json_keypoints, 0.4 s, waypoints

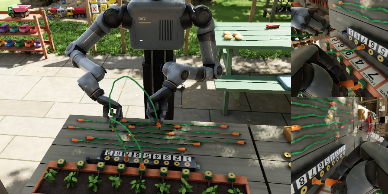R 513 -171 164, 65 12 -75, -28 96 -9, 4, tips 16 34 124, 24 55 125, 6 54 125, -14 43 56. L 545 31 223, 81 7 -58, 7 97 22, 5, tips 16 -34 124, 24 -57 125, 6 -53 124, -14 -42 57. Base. Camera 1343 85 879, -82 -10 -56, -10 99 -4
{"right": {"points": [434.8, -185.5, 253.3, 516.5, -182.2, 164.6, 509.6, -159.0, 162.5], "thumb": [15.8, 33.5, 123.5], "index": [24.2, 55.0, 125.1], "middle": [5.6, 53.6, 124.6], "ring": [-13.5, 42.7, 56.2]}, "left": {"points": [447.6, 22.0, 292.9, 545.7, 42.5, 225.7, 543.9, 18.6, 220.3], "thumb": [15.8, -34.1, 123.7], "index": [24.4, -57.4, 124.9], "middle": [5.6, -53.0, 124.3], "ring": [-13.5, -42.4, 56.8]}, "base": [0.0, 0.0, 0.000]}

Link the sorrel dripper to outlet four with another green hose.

{"right": {"points": [501.7, -177.9, 305.1, 583.7, -163.4, 218.1, 577.5, -144.4, 217.7], "thumb": [19.9, 60.6, 112.5], "index": [23.2, 40.5, 119.2], "middle": [5.6, 40.7, 117.7], "ring": [-13.5, 42.8, 56.1]}, "left": {"points": [442.7, 29.6, 213.6, 535.3, 43.1, 137.8, 534.2, 23.3, 135.6], "thumb": [18.8, -54.0, 116.7], "index": [23.5, -46.7, 120.8], "middle": [5.6, -45.0, 120.1], "ring": [-13.3, -41.6, 57.3]}, "base": [0.1, 0.0, 0.000]}
